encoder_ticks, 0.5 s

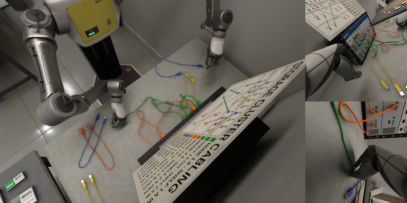R joints 80 38 -129 126 31 -104 110, 501 -246 14, 2 -71 -70, 100 2 1, 6, tips 16 34 135, 16 66 137, 7 47 80, -11 43 71. L joints 96 85 -132 105 21 18 68, 623 349 192, 14 -21 -97, -66 71 -25, 11, tips 15 -31 134, 16 -70 135, 7 -47 80, -11 -43 71. Torso joints 694. Base. Camera 830 -220 941, -29 24 -93, 65 76 -1
2956,2480,583,3486,2402,862,3298,6,16,34,135,16,66,137,7,47,80,-11,43,71,3145,3020,550,3240,2286,2258,2817,11,15,-31,134,16,-70,135,7,-47,80,-11,-43,71,694,0,0,2048

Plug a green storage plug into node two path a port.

2967,2494,592,3510,2409,855,3293,0,19,64,124,22,34,123,7,48,74,-11,43,66,3146,3021,549,3241,2286,2258,2817,12,15,-31,134,16,-70,136,7,-47,79,-11,-43,71,694,0,0,2048
